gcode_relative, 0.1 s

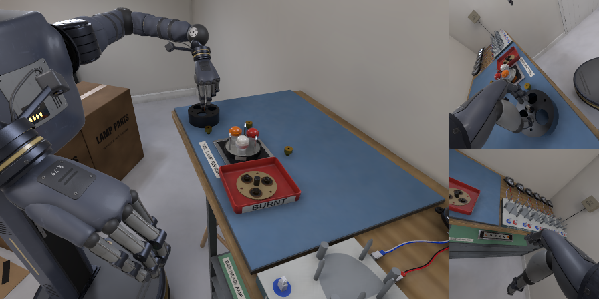R 430 -262 208, 0 0 -100, 100 0 0, 96, tips 15 -12 123, 21 106 124, 4 106 125, -13 107 122, -28 104 102. L 376 384 91, 0 -1 -100, -47 88 0, 33, tips 15 -22 125, 24 -70 126, 6 -71 125, -10 -40 66, -22 -39 60. Base. Camera 595 -431 497, -14 79 -59, 98 18 1

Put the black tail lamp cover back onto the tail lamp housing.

T2 G91 G1 X0.0 Y0.1 Z-2.9 A0.0 B0.0 C0.0 S29.2
